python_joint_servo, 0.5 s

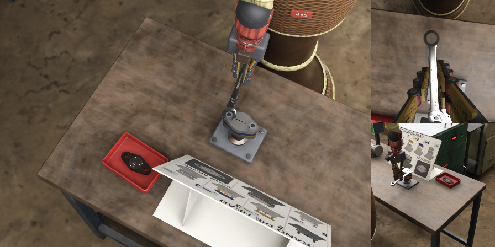R joints 20 13 47 105 -6 15 -3, 418 -150 131, -1 -2 -100, 18 98 -2, 17. Torso joints 371. Camera 1139 -166 1356, -41 -8 -91, -15 99 -2
arm.servo_j([0.344, 0.223, 0.814, 1.840, -0.102, 0.260, -0.061])
arm.gripper.move(0.017)
torso.move(0.371)

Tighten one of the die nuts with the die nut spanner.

arm.servo_j([0.234, 0.240, 0.799, 1.829, -0.010, 0.272, 0.337])
arm.gripper.move(0.000)
